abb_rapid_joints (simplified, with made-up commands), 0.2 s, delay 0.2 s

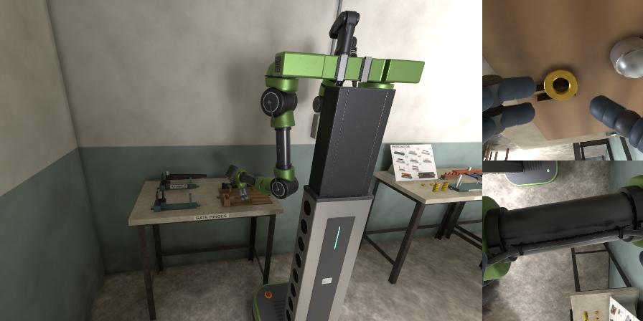R joints -3 77 129 -2 114 2, 271 -207 1545, 0 0 -100, 100 0 0, 126, tips 0 -75 146, 12 74 147, -12 74 147. L joints 35 -17 105 50 -74 129, 367 268 871, 1 -39 -92, 96 -24 11, 40, tips 0 29 129, 12 -28 130, -12 -28 130. Torso joints 747. Base. Camera -857 557 1584, 92 -18 -35, -18 -98 5
T_ROB_R: MoveAbsJ [-3.1,77.4,128.5,-2.2,114.1,1.5], v10, fine, tool0;
T_ROB_R: g_MoveTo 126.1;
T_ROB_R: Set_thumb [0.0,-74.8,145.6];
T_ROB_R: Set_index [11.5,73.6,146.7];
T_ROB_R: Set_middle [-11.5,73.6,146.7];
T_ROB_L: MoveAbsJ [35.3,-17.4,105.3,49.8,-74.5,129.3], v10, fine, tool0;
T_ROB_L: g_MoveTo 40.0;
T_ROB_L: Set_thumb [0.0,29.1,129.1];
T_ROB_L: Set_index [11.5,-27.7,130.2];
T_ROB_L: Set_middle [-11.5,-28.2,130.4];
Set_torso [746.8];
Set_base [0.0,0.0,0.0];

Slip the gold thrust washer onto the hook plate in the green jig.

T_ROB_L: MoveAbsJ [35.3,-17.3,104.6,49.7,-74.3,128.9], v20, fine, tool0;
T_ROB_L: g_MoveTo 40.1;
T_ROB_L: Set_thumb [0.0,29.2,129.0];
T_ROB_L: Set_index [11.5,-27.8,130.1];
T_ROB_L: Set_middle [-11.5,-28.3,130.3];
Set_base [-0.2,0.2,0.0];
